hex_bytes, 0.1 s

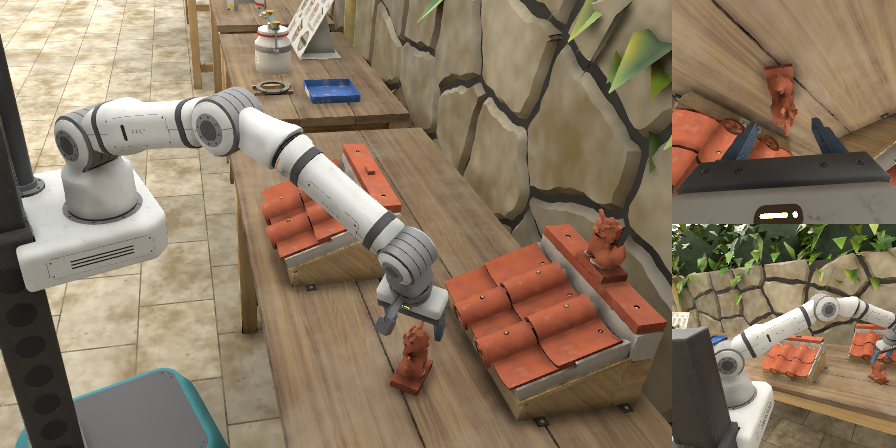R 175 748 872, 19 92 35, -88 0 47, 78. Base. Camera 880, 2 53 85, 100 -4 0

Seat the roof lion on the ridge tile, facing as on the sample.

82780887E7F58007E64B0800800800
